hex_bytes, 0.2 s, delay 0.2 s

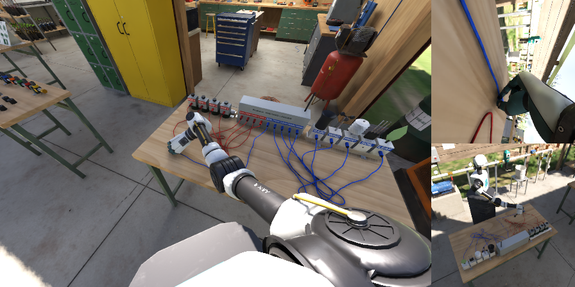R -225 622 500, -63 69 35, -49 0 -87, 0, tips 15 37 124, 15 60 126, 6 44 71, -10 40 62, -21 40 56. Base. Head -22 48. Camera 635, 0 75 66, 100 0 0

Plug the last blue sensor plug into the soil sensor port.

7BA8027C9800800800FFF8087E680D8008228198018017F18018017F47F87FD7ED800800800800800
